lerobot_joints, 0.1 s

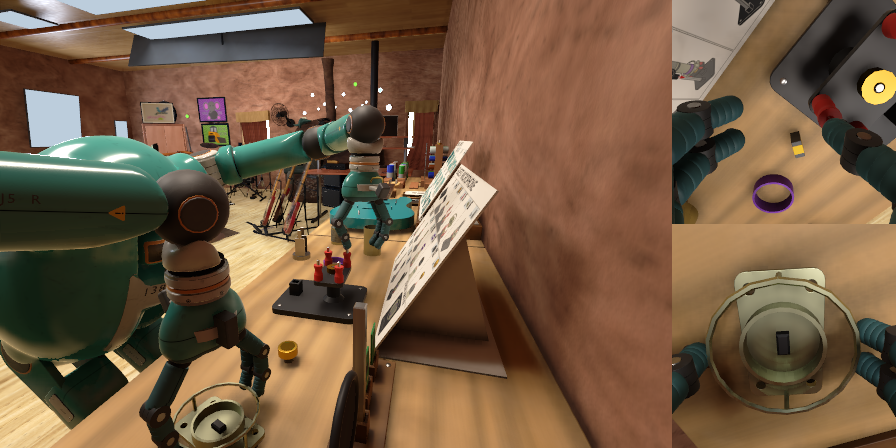R joints 117 94 -86 119 100 -80 -19, 453 -305 31, 0 1 -100, 36 93 1, 89, tips 0 -55 145, 12 51 147, -12 51 146. L joints 127 50 -76 83 -76 95 -83, 559 74 119, -2 -3 -100, -82 -58 3, 48, tips 0 33 144, 12 -33 147, -12 -33 147. Torso joints 337. Base. Camera 657 -566 328, -22 94 -26, 97 23 -1
{"right_j1.pos": 117.2, "right_j2.pos": 94.1, "right_j3.pos": -86.2, "right_j4.pos": 118.9, "right_j5.pos": 100.3, "right_j6.pos": -79.9, "right_j7.pos": -19.3, "right_grip.pos": 71, "right_thumb_x.pos": 0.0, "right_thumb_y.pos": -54.9, "right_thumb_z.pos": 145.5, "right_index_x.pos": 11.5, "right_index_y.pos": 51.0, "right_index_z.pos": 146.7, "right_middle_x.pos": -11.5, "right_middle_y.pos": 51.4, "right_middle_z.pos": 146.3, "left_j1.pos": 127.5, "left_j2.pos": 50.4, "left_j3.pos": -76.2, "left_j4.pos": 82.7, "left_j5.pos": -76.0, "left_j6.pos": 94.9, "left_j7.pos": -83.1, "left_grip.pos": 38, "left_thumb_x.pos": 0.0, "left_thumb_y.pos": 32.6, "left_thumb_z.pos": 143.8, "left_index_x.pos": 11.5, "left_index_y.pos": -33.1, "left_index_z.pos": 147.1, "left_middle_x.pos": -11.5, "left_middle_y.pos": -32.7, "left_middle_z.pos": 147.0, "t1.pos": 337.5, "forward.pos": 0.0, "left.pos": 0.0, "turn_left.pos": 0.0}

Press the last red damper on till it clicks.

{"right_j1.pos": 119.3, "right_j2.pos": 93.6, "right_j3.pos": -84.4, "right_j4.pos": 118.4, "right_j5.pos": 102.4, "right_j6.pos": -83.0, "right_j7.pos": -17.2, "right_grip.pos": 59, "right_thumb_x.pos": 0.0, "right_thumb_y.pos": -45.1, "right_thumb_z.pos": 145.8, "right_index_x.pos": 11.5, "right_index_y.pos": 44.2, "right_index_z.pos": 147.0, "right_middle_x.pos": -11.5, "right_middle_y.pos": 43.2, "right_middle_z.pos": 146.5, "left_j1.pos": 128.1, "left_j2.pos": 50.1, "left_j3.pos": -76.7, "left_j4.pos": 83.0, "left_j5.pos": -77.0, "left_j6.pos": 95.5, "left_j7.pos": -82.3, "left_grip.pos": 41, "left_thumb_x.pos": 0.0, "left_thumb_y.pos": 35.6, "left_thumb_z.pos": 147.6, "left_index_x.pos": 11.5, "left_index_y.pos": -33.2, "left_index_z.pos": 147.1, "left_middle_x.pos": -11.5, "left_middle_y.pos": -32.8, "left_middle_z.pos": 146.9, "t1.pos": 336.9, "forward.pos": 0.0, "left.pos": 0.0, "turn_left.pos": 0.0}
